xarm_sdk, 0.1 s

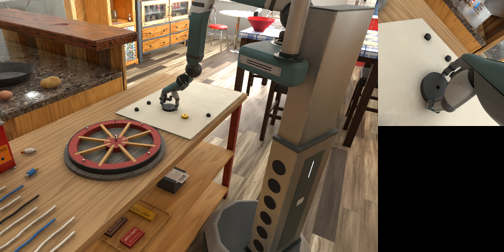R 493 254 23, 0 0 -100, 88 48 0, 39, tips 15 10 124, 15 85 125, 7 44 69. Base. Camera -560 927 617, 69 -53 -49, -58 -81 5
arm.set_servo_cartesian([492.7, 253.7, 23.3, 179.9, -0.1, 118.5])
arm.set_gripper_position(348)
arm.move_thumb(15.2, 10.0, 124.4)
arm.move_index(15.3, 84.8, 125.4)
arm.move_middle(6.7, 43.9, 69.4)
base.move(0.0, 0.0, 0.0)

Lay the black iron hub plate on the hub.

arm.set_servo_cartesian([492.6, 253.7, 23.2, 180.0, -0.1, 118.6])
arm.set_gripper_position(218)
arm.move_thumb(18.4, 48.6, 115.3)
arm.move_index(19.0, 44.8, 115.4)
arm.move_middle(6.7, 43.9, 67.5)
base.move(-0.1, 0.0, 0.0)
